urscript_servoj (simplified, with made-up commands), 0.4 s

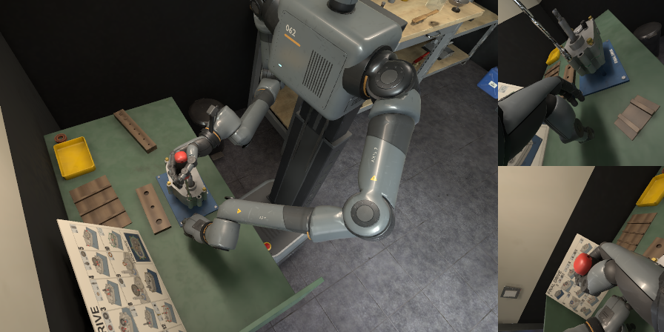R joints -19 0 -37 113 -43 -25 140, 522 0 1133, 64 77 -1, 72 -60 -34, 0, tips 19 47 120, 24 57 125, 6 50 123, -14 63 121. L joints 52 47 -86 91 87 -27 -33, 514 69 879, 0 0 -100, -22 97 0, 58, tips 16 -9 124, 27 -84 125, 6 -84 125, -13 -40 67. Torso joints 842. Base. Camera 698 392 1807, -42 -39 -82, -77 62 10
right: servoj([-0.3231, -0.0012, -0.6462, 1.9739, -0.7566, -0.4324, 2.4379])
right: rq_move(255)
right: set_thumb([0.019, 0.047, 0.120])
right: set_index([0.024, 0.057, 0.125])
right: set_middle([0.006, 0.050, 0.123])
right: set_ring([-0.014, 0.063, 0.121])
left: servoj([0.9040, 0.8146, -1.4981, 1.5805, 1.5118, -0.4626, -0.5735])
left: rq_move(102)
left: set_thumb([0.016, -0.009, 0.124])
left: set_index([0.027, -0.084, 0.125])
left: set_middle([0.006, -0.084, 0.125])
left: set_ring([-0.013, -0.040, 0.067])
set_torso([0.842])
set_base([0.000, 0.000, 0.0000])

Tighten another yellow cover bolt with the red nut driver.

right: servoj([-0.2512, 0.1135, -0.6928, 1.9663, -0.8433, -0.5061, 2.6837])
right: set_thumb([0.018, 0.048, 0.119])
right: set_index([0.023, 0.048, 0.122])
right: set_middle([0.006, 0.052, 0.123])
right: set_ring([-0.014, 0.061, 0.121])
left: servoj([0.9033, 0.8171, -1.4987, 1.5839, 1.5094, -0.4611, -0.5716])
left: rq_move(101)
left: set_thumb([0.017, -0.009, 0.123])
set_base([0.000, 0.000, 0.0002])
